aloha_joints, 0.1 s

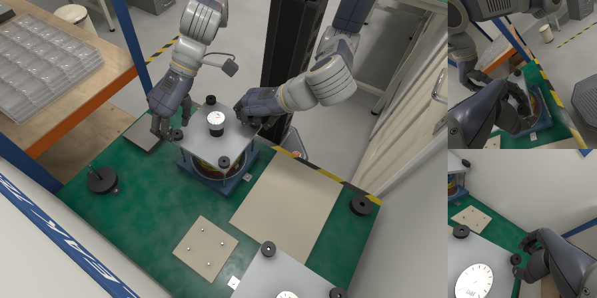R joints -36 20 3 92 -25 -79 35, 508 -13 182, 7 -1 -100, 99 -10 7, 39, tips 15 20 124, 24 74 126, 6 74 125, -10 40 66, -21 39 59. L joints -8 7 18 104 41 -107 -79, 368 124 161, 1 -8 -100, -12 99 -8, 39, tips 15 -19 124, 24 -74 125, 6 -74 126, -10 -40 66, -22 -39 59. Torso joints 718. Base. Camera 761 305 691, -44 -32 -84, -56 83 -2
[-0.143, 0.118, 0.320, 1.808, 0.723, -1.873, -1.379, 0.41, 0.015, -0.019, 0.124, 0.024, -0.074, 0.125, 0.006, -0.074, 0.126, -0.010, -0.040, 0.066, -0.022, -0.039, 0.059, -0.624, 0.353, 0.061, 1.606, -0.442, -1.374, 0.612, 0.41, 0.015, 0.020, 0.124, 0.024, 0.074, 0.126, 0.006, 0.074, 0.125, -0.010, 0.040, 0.066, -0.021, 0.039, 0.059, 0.718, 0.000, 0.000, 0.000]

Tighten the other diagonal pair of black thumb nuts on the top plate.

[-0.142, 0.129, 0.319, 1.809, 0.711, -1.874, -1.372, 0.41, 0.015, -0.020, 0.124, 0.023, -0.074, 0.126, 0.006, -0.074, 0.126, -0.010, -0.040, 0.065, -0.021, -0.040, 0.059, -0.536, 0.320, 0.069, 1.655, -0.213, -1.285, 0.266, 0.41, 0.015, 0.019, 0.125, 0.024, 0.074, 0.126, 0.007, 0.074, 0.125, -0.010, 0.040, 0.066, -0.021, 0.039, 0.059, 0.718, 0.000, 0.000, 0.000]
